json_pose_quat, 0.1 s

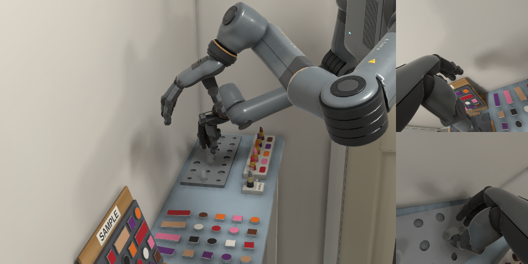R 458 -359 62, 0 1 -100, 40 -92 -1, 27, tips 17 25 124, 25 69 125, 6 69 124, -13 40 67. L 514 75 364, 0 0 -100, -100 0 0, 96, tips 17 13 122, 29 -106 123, 6 -107 125, -18 -107 121. Base. Camera 552 1168 821, -4 -91 -42, -100 6 -4
{"right": {"position": [0.458, -0.359, 0.062], "rotation": [0.004, -0.979, -0.206, 0.001], "gripper": 0.027, "thumb": [0.017, 0.025, 0.124], "index": [0.025, 0.069, 0.125], "middle": [0.006, 0.069, 0.124], "ring": [-0.013, 0.040, 0.067]}, "left": {"position": [0.514, 0.075, 0.364], "rotation": [0.000, 0.707, -0.707, 0.000], "gripper": 0.096, "thumb": [0.017, 0.013, 0.122], "index": [0.029, -0.106, 0.123], "middle": [0.006, -0.107, 0.125], "ring": [-0.018, -0.107, 0.121]}, "base": [0.000, 0.000, 0.000]}

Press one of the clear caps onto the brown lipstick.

{"right": {"position": [0.458, -0.358, 0.061], "ring": [-0.013, 0.040, 0.066]}, "left": {"position": [0.514, 0.075, 0.363]}}
